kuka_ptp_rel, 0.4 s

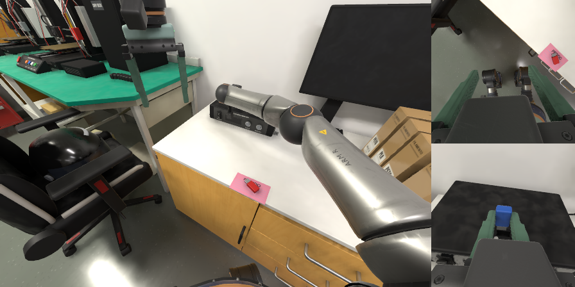R joints 94 11 -110 35 40 -64 86, 767 -320 159, 68 -62 -39, -67 -74 1, 23. L joints 137 -7 -128 44 -30 101 -140, 474 10 313, 0 0 -100, 0 -100 0, 80. Torso joints 89. Camera 122 -21 468, 73 -18 -66, -25 -97 0

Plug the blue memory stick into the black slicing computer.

R: PTP_REL {A1 -0.13, A2 0.07, A3 -0.03, A4 0.16, A5 -0.15, A6 -0.14, A7 0.36}
R: GRIP(0.0)
